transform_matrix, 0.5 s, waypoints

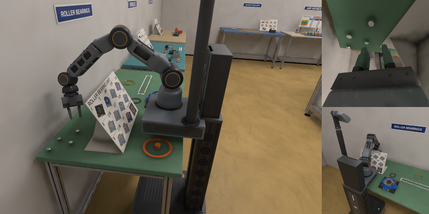R 525 176 116, -20 30 -93, -84 -54 1, 34. Base. Camera 12 1005 677, 8 -87 -49, -99 -12 5
matrix: 0.500 -0.842 -0.205 0.525 -0.785 -0.540 0.305 0.176 -0.367 0.008 -0.930 0.116; gripper: 0.034
base: 0.000 0.000 0.000

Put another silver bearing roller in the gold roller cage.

matrix: 0.475 -0.862 -0.177 0.528 -0.810 -0.507 0.294 0.179 -0.343 0.003 -0.939 0.046
